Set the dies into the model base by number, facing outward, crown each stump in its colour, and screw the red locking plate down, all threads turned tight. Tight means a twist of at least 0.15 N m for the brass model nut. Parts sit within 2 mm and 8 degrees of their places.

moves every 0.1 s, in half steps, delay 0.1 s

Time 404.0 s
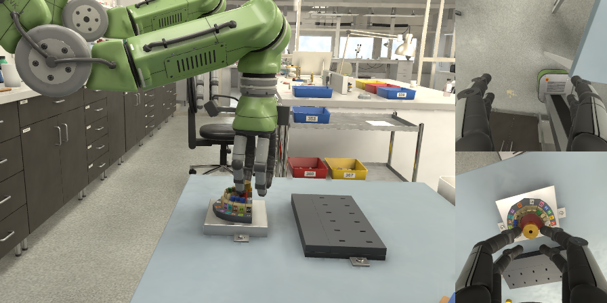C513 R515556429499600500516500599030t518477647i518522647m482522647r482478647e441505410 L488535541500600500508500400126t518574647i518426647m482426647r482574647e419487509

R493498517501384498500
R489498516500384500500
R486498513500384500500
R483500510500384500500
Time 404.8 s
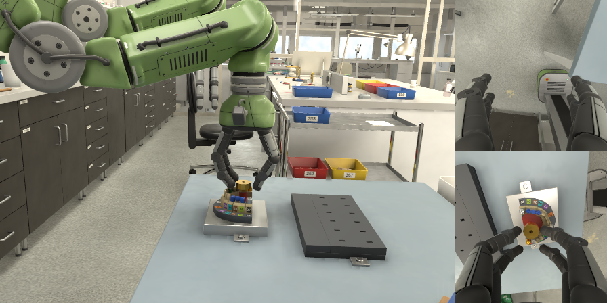C513 R511556435500600500400500508030t518477647i518522647m482522647r482478647e438504411 L488535541500600500508500400126t518574647i518426647m482426647r482574647e419487509

R481500493500384500500
R482500489500384500500
R485500485500384500500
R488498484502382501500
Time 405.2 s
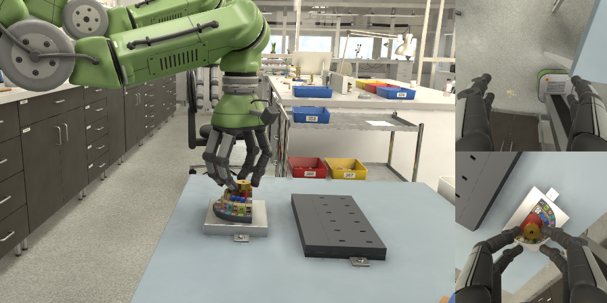C513 R507556433500600500426500432030t518477647i518522647m482522647r482478647e434504410 L488535541500600500508500400126t518574647i518426647m482426647r482574647e419487509

R492498483502382501500
R495498482500382500500
R497500481498388499500
R501500484500408500500
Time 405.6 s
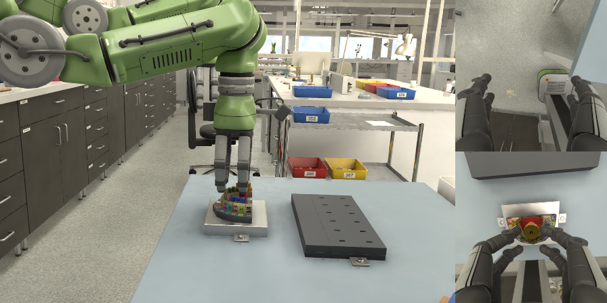C513 R506556430500600500501500400030t518477647i518522647m482522647r482478647e432503408 L488535541500600500508500400126t518574647i518426647m482426647r482574647e419487509

R501498488500430500500
R502498494500462500500
R499500498500486500500
hold
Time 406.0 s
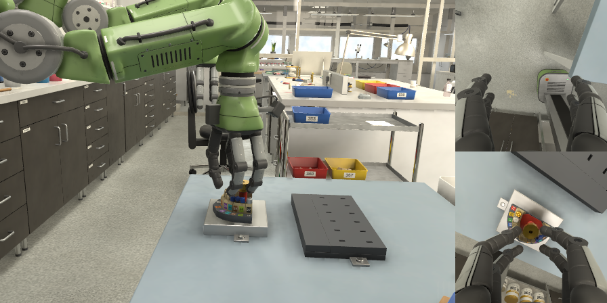C513 R506556428500600500550500413030t518477647i518522647m482522647r482478647e432501408 L488535541500600500508500400126t518574647i518426647m482426647r482574647e419487509

hold
R498498499t500504500i500497500m500497500r500503500
Rt500506500i500495500m500495500r500505500
Rt500506500i500495500m500495500r500505500
Rt500506500i500494500m500495500r500505500
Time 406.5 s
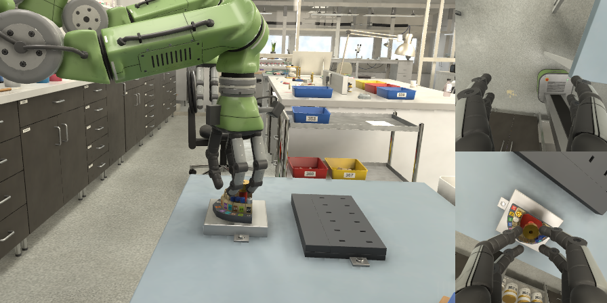C513 R506556428500600500550500414024t518480647i518520647m482520647r482480647e432501408 L488535541500600500508500400126t518574647i518426647m482426647r482574647e419487509

Rt500506498i500493498m500494498r500506498
Rt500515493i500479491m500481492r500519492
Rt500523488i500467482m500472484r500529484
Rt500521489i500470484m500478488r500522488e502510501 Le502498501
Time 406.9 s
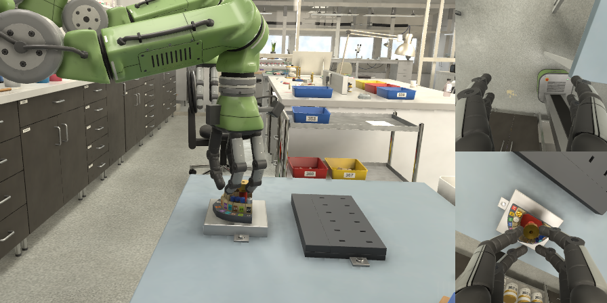C513 R506556428500600500550500414020t518482647i518519647m482511645r482488645e432501408 L488535541500600500508500400126t518574647i518426647m482426647r482574647e419487509

Rt500520491i500472486m500486493r500514493
Rr500514493
Rt500521490i500470485m500484492r500516491
Rm500484491
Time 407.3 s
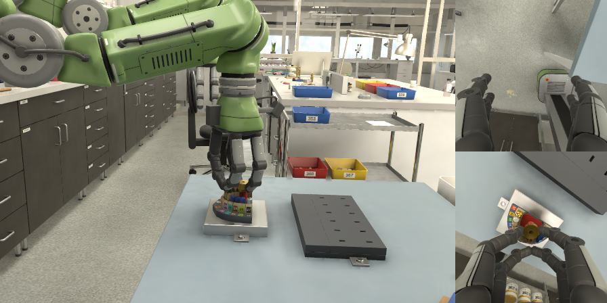C513 R506556428500600500550500414019t519483646i518518646m482505642r482495642e432503408 L488535541500600500508500400126t518574647i518426647m482426647r482574647e419487509

hold
hold
R498498501500522500500
R494498507500550500500
R495498511501580498500
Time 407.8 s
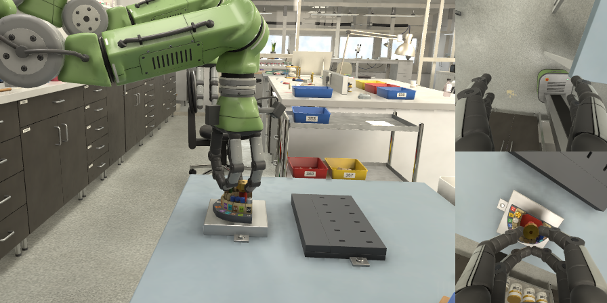C513 R506556428499600500541500409019t518483646i518518646m482505642r482495642e432503408 L488535541500600500508500400126t518574647i518426647m482426647r482574647e419487509

R496498513501602498500
R499498516500614500500
R502498515500618500500
R506498514500618500500
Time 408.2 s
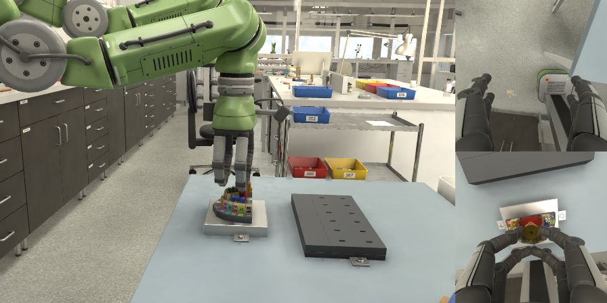C513 R506556431500600500472500404019t518483646i518518646m482505642r482495642e433504409 L488535541500600500508500400126t518574647i518426647m482426647r482574647e419487509

R509498513500618500500
R510498509500618500500
R512498508500618500500
R513498504500618500500
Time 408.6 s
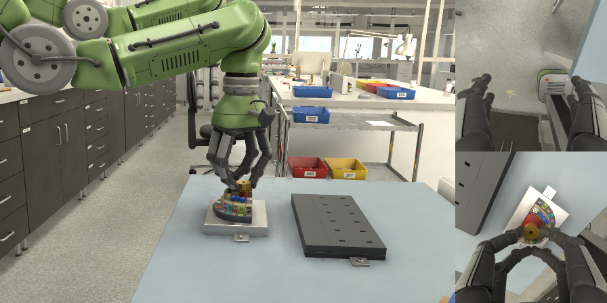C513 R508556434500600500410500457019t518483646i518518646m482505642r482495642e435505410 L488535541500600500508500400126t518574647i518426647m482426647r482574647e419487509

R515498500500618500500
R514498496500618500500
R512498493500618500500
R511498491500618500500
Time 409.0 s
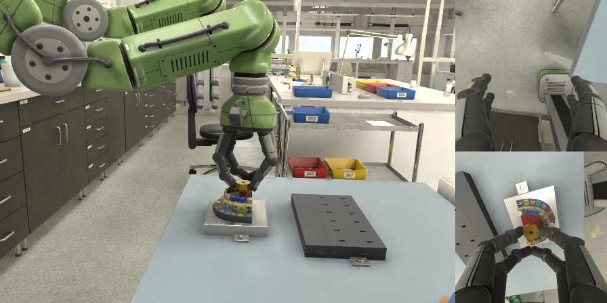C513 R512556434500600500407500537019t518483646i518518646m482505642r482495642e439505411 L488535541500600500508500400126t518574647i518426647m482426647r482574647e419487509

R510498488500618500500
R506498485500618500500
R504498485500618500500
R501498484500618500500
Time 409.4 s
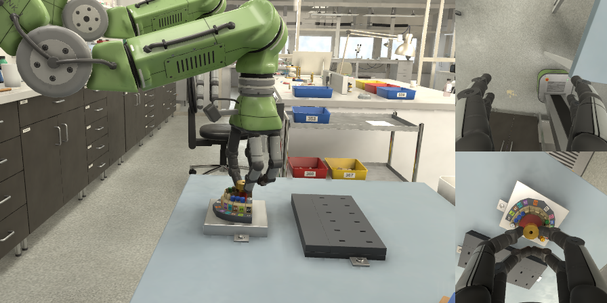C513 R514556431500600500465500594019t518483646i518518646m482505642r482495642e441506411 L488535541500600500508500400126t518574647i518426647m482426647r482574647e419487509

R497498482500618500500
R494498484500618500500
R490498485500618500500
R487498486500618500500
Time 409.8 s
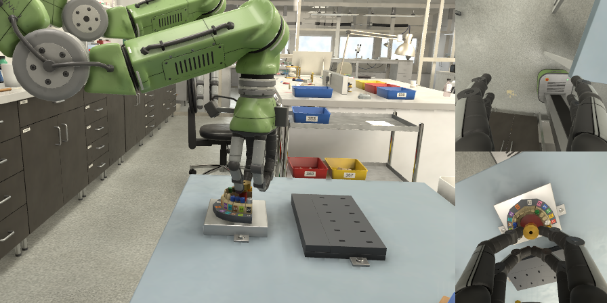C513 R514556428500600500545500589019t518483646i518518646m482505642r482495642e440507409 L488535541500600500508500400126t518574647i518426647m482426647r482574647e419487509

R485498487500618500500
R484498491499616502500
R481498495500616500500
R480498498500618500500
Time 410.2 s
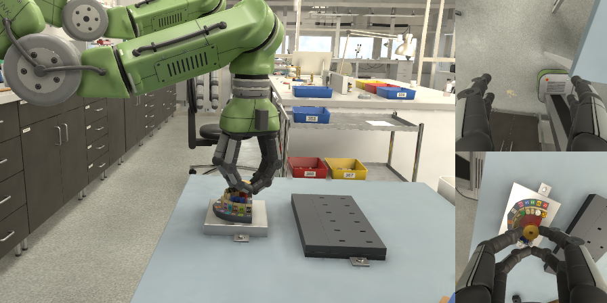C513 R511556426500600500596500527019t518483646i518518646m482505642r482495642e438509408 L488535541500600500508500400126t518574647i518426647m482426647r482574647e419487509

R481498501500616500500
R484498504500598500500
R487496503500576500500
R492496500499544502500
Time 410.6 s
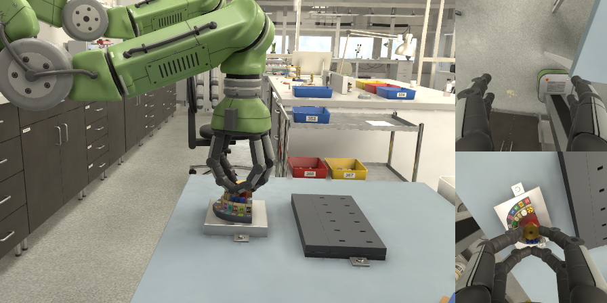C513 R508556426500600500589500455019t518483646i518518646m482505642r482495642e435510408 L488535541500600500508500400126t518574647i518426647m482426647r482574647e419487509

R496496499
R496496499500504500500
R497496497
hold
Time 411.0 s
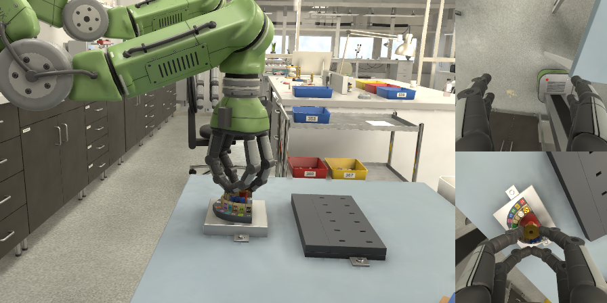C513 R507556426499600500582500443019t518483646i518518646m482505642r482495642e435510408 L488535541500600500508500400126t518574647i518426647m482426647r482574647e419487509

Rt500518492i500474488m500487493r500514493
Rt500508497i500488496m500494497r500506497
Rt500499500i500501500m500501500r500499500
Rt500499500
Rt500499500i500501500m500501500r500499500
Rt500498500i500502500m500502500r500498500
Rt500497500i500503500m500503500r500497500
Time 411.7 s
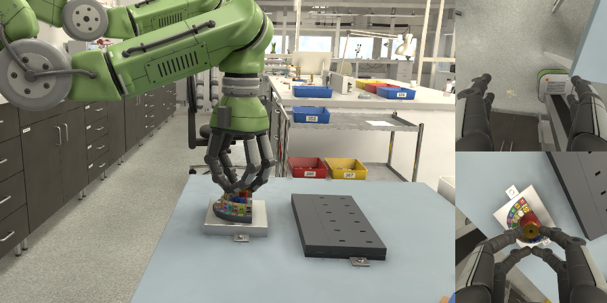C513 R507556426499600500582500443023t519481647i518520647m482507642r482493642e435510408 L488535541500600500508500400126t518574647i518426647m482426647r482574647e419487509

Rt500497500i500503500m500503500r500497500
Rt500499500i500501500m500508502r500492502
Rm500510503r500490503
R498498499500498500500m500510504r500490504
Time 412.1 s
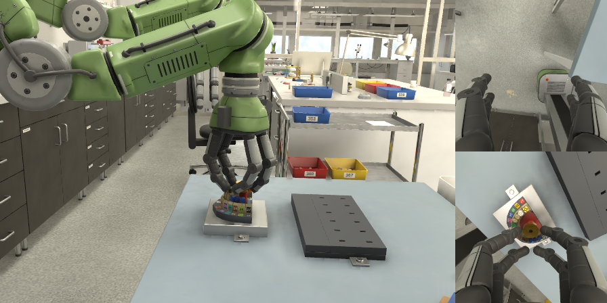C513 R507556426499600500582500443029t519478647i518523647m482513643r482487643e435510408 L488535541500600500508500400126t518574647i518426647m482426647r482574647e419487509

R502500501501478498500m500507503
R505500497501452498500r500496502
R510500494502420501500m500503501
R514498496502396501500m500502500r500498500
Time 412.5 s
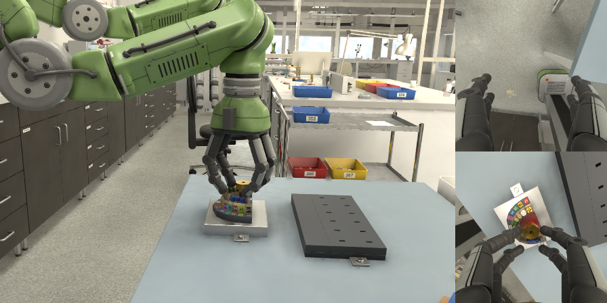C513 R508556426500600500593500462029t519478647i518523647m482521647r482479647e435510408 L488535541500600500508500400126t518574647i518426647m482426647r482574647e419487509

R517496499500384500500
R516498502501380498500
R515498506501380498500
R512498510500380500500
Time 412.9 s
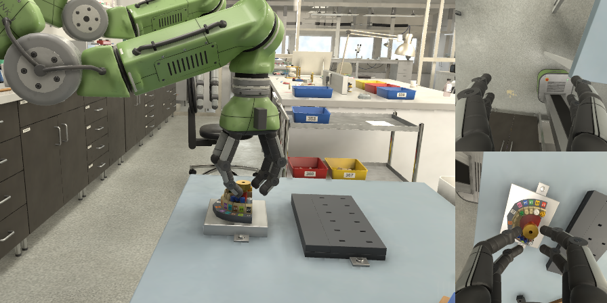C513 R512556426500600500591500542029t519478647i518522647m482522647r482478647e438508408 L488535541500600500508500400126t518574647i518426647m482426647r482574647e419487509

R511498512500378500500
R508498515500378500500
R504498516500380500500
R501498517500382500500
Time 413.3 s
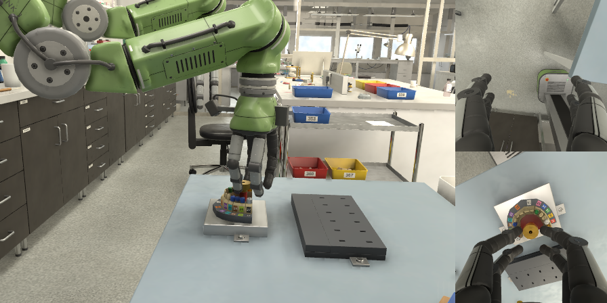C513 R514556429499600500528500596029t519478647i518522647m482523647r482477647e441506410 L488535541500600500508500400126t518574647i518426647m482426647r482574647e419487509

R495500517500380500500
R491498516501380498500
R487498515501380498500e493504504
R486498513500380500500e493504502
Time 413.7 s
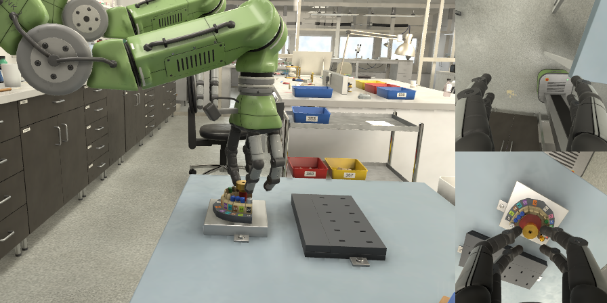C513 R514556432500600499447501585029t519478647i518522647m482523647r482477647e441505411 L488535541500600500508500400126t518574647i518426647m482426647r482574647e419487509

R483500510500380500500e493502502
R482498505500380500500e490500499
R481500501500380500500
R480498498500380500500
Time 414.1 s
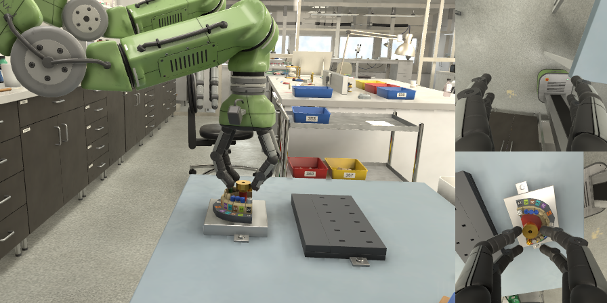C513 R511555435500600499401500516029t519478647i518522647m482523647r482477647e438506411 L488535541500600500508500400126t518574647i518426647m482426647r482574647e419487509

R479500494500380500500
R482498491500382500500
R486500490500400500500
R490498491500424500500
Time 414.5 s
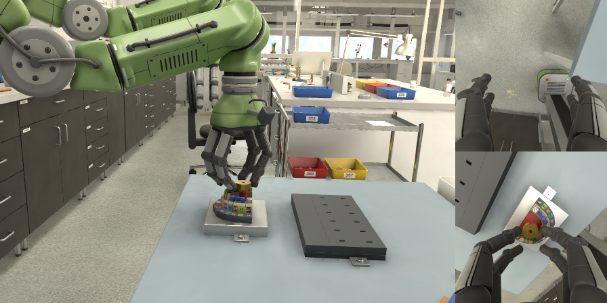C513 R507556434500600500422500438028t519478647i518522647m482523647r482477647e435506410 L488535541500600500508500400126t518574647i518426647m482426647r482574647e419487509

R493498494500456500500
R497498497500482500500
R498500499
hold
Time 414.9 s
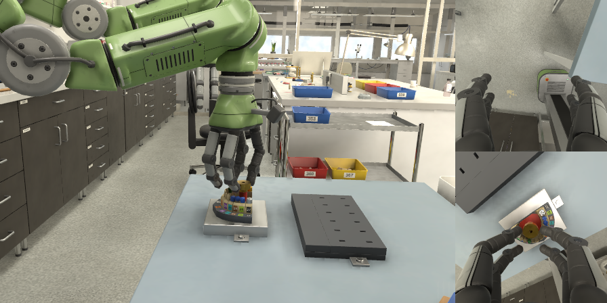C513 R506555433501600500442500419028t519478647i518522647m482523647r482477647e433506409 L488535541500600500508500400126t518574647i518426647m482426647r482574647e419487509

Rt500502500i500498500m500499500r500502500
Rt500505500i500494500m500495500r500505500
Rt500505500
Rt500505500i500494500m500495500r500505500
Rt500500499i500499499m500495500r500505500
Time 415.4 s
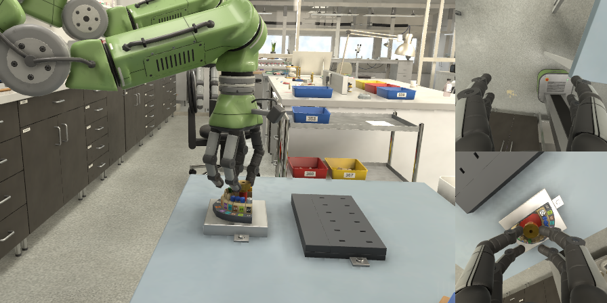C513 R506556433501600500441500419022t519481647i518520647m482519647r482482647e433506410 L488535541500600500508500400126t518574647i518426647m482426647r482574647e419487509

Rt500500499m500495500r500505500
Rm500495500r500505500
Rm500495500r500505500
Ri500499500m500495500r500505500
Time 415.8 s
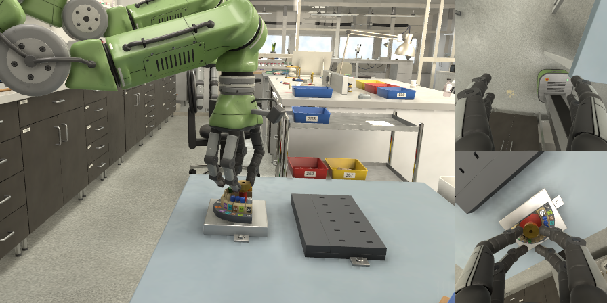C513 R506556433500600500441500419023t519480647i518520647m482513647r482487647e433506410 L488535541500600500508500400126t518574647i518426647m482426647r482574647e419487509

Rm500495500r500505500
Rm500495500r500505500
Ri500499500m500495500r500505500
Rt500503499i500495498m500496498r500504498
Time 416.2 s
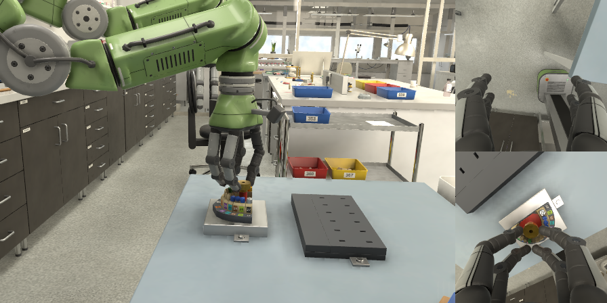C513 R506556433500600500441500419024t519480647i518520647m482508647r482492647e434506410 L488535541500600500508500400126t518574647i518426647m482426647r482574647e419487509

Rt500513495i500480492m500483490r500517490
Rt500522490i500468484m500472481r500529481
Rt500525488i500464481m500468478r500532478
R498498499500502500500t500525488
R499498502500522500500
R503498505500548500500
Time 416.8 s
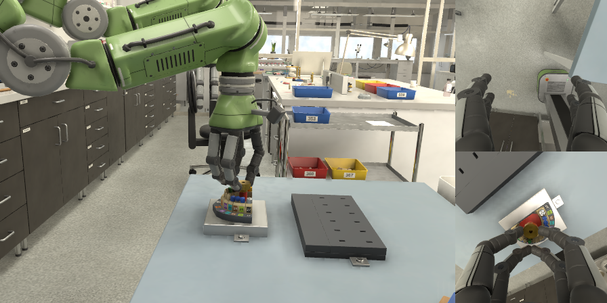C513 R506556433500600500440500420019t519483646i518517646m482505645r482495645e434506410 L488535541500600500508500400126t518574647i518426647m482426647r482574647e419487509

R509498507500578500500
R510498507500600500500
R513498504500612500500
R516498502500614500500
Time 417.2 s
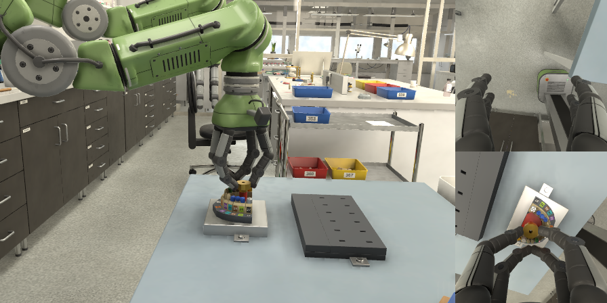C513 R509556434500600500406500466019t519483646i518517646m482505645r482495645e436506410 L488535541500600500508500400126t518574647i518426647m482426647r482574647e419487509

R515498498500614500500
R514498496501614498500
R513498491500616500500
R512498489500616500500
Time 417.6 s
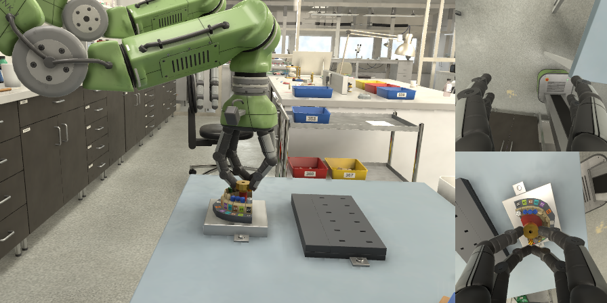C513 R512556434500600500410500544019t518483646i518517646m482505645r482495645e439506411 L488535541500600500508500400126t518574647i518426647m482426647r482574647e419487509

R510498486500614500500
R506498485500612500500
R502498484500598500500
R499498487500576500500
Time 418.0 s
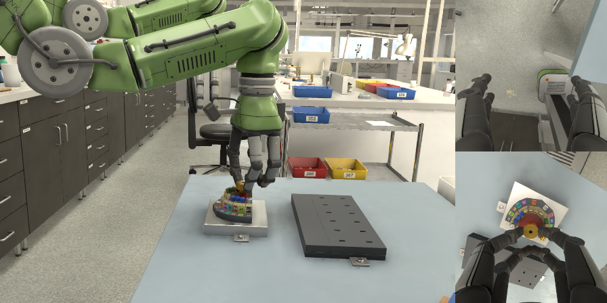C513 R514556431500600500469500595019t518483646i518517646m482505645r482495645e441506411 L488535541500600500508500400126t518574647i518426647m482426647r482574647e419487509

R498498493500544500500
R497498497500518500500
hold
R498498499
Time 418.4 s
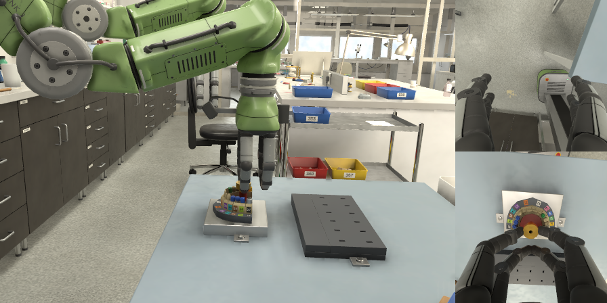C513 R515556430500600500496500600019t518483646i518517646m482505645r482495645e441506410 L488535541500600500508500400126t518574647i518426647m482426647r482574647e419487509

R498498499500502500500
R497498497500516500500
R497498495500534500500
R496498493500546500500
R496498491500550500500
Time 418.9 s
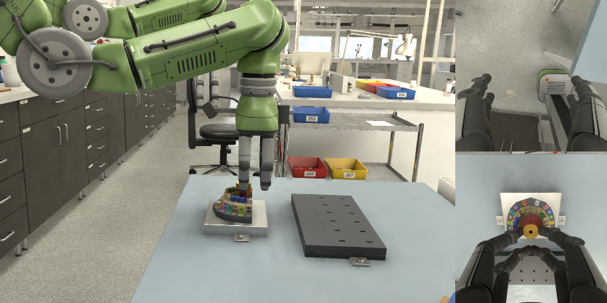C513 R515556430500600500506500600019t518483646i518517646m482505645r482495645e441506410 L488535541500600500508500400126t518574647i518426647m482426647r482574647e419487509

R496498493500550500500
R496498493500550500500
R495498495500534500500
R497498497500516500500
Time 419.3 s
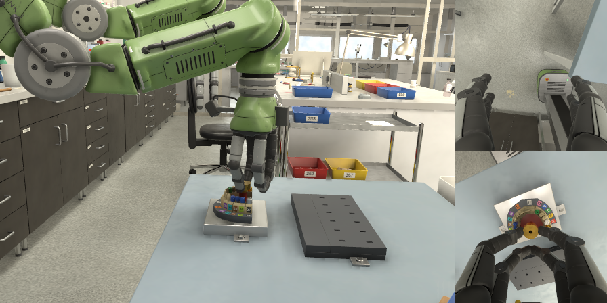C513 R514556428500600500540500592019t518483646i518517646m482505645r482495645e441507410 L488535541500600500508500400126t518574647i518426647m482426647r482574647e419487509

hold
hold
R497498497500514500500
R495498495500528500500
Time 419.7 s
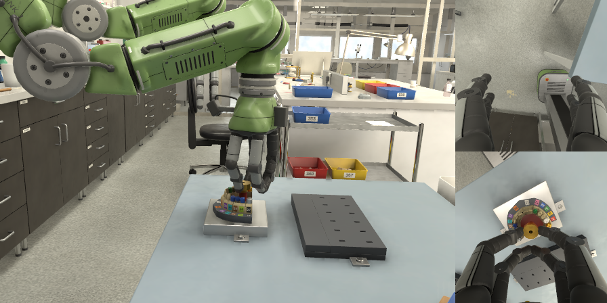C513 R514556428500600500546500589019t518483646i518517646m482505645r482495645e441507409 L488535541500600500508500400126t518574647i518426647m482426647r482574647e419487509

R495498495500536500500
R495498495500534500500i499465482
R495498496500522500500i499466482
Ri499466481
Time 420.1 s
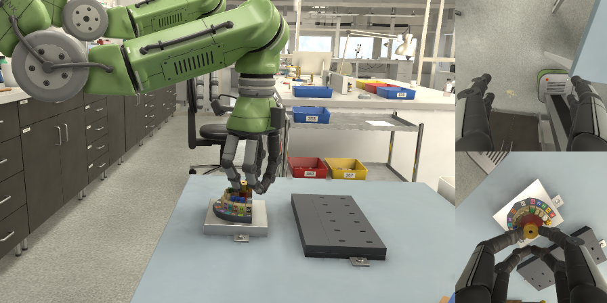C513 R514556427499600500563500577019t517483646i518517646m482505645r482495645e440507409 L488535541500600500508500400126t518574647i518426647m482426647r482574647e419487509

Ri498465481
Ri498465481
Rt501519491i499473487m500476485r500525485
Rt500507498i499490497m500491496r500509496
Rt500499500i500501500m500501500r500499500
Rt500499500i500501500m500501500r500499500
Rt500498500i500501500m500501500r500499500
Rt500498500i500501500m500502500r500498500
Rt501494500i500505500m500507500r500493500
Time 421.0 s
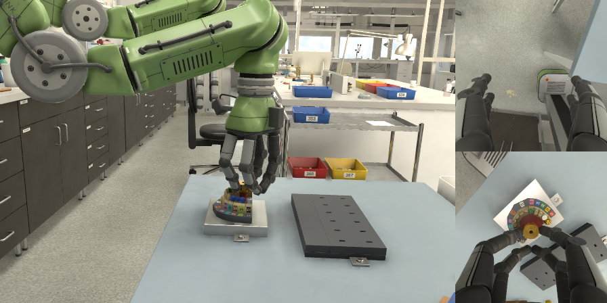C513 R513556427499600500566500575024t517480646i518520647m482507646r482493646e440508409 L488535541500600500508500400126t518574647i518426647m482426647r482574647e419487509

Rt501490500i500510499m500517500r500483500
Rt501493500i500508500m500517501r500483501
Rt501498500i500504500
R498496499t501502500i500499500
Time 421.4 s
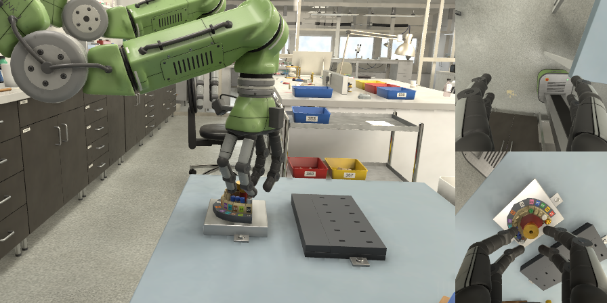C513 R513556427499600500566501575041t518471646i518528646m482522646r482478646e440508409 L488535541500600500508500400126t518574647i518426647m482426647r482574647e419487509

R498480499i500498500r500497500
R498462499t500501500
R498440499m500501500
R498426499
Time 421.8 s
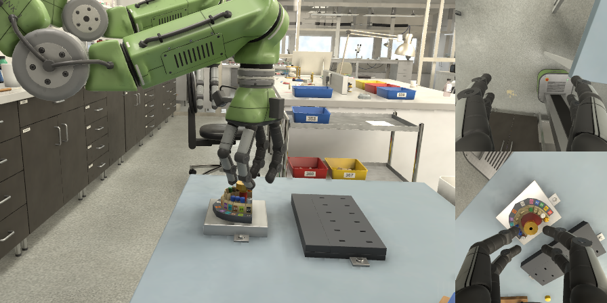C513 R513551427500600500566500575037t519473646i518527646m482526646r482474646e440507409 L488535541500600500508500400126t518574647i518426647m482426647r482574647e419487509

R501422498
R498426499
R498438499
R498450499
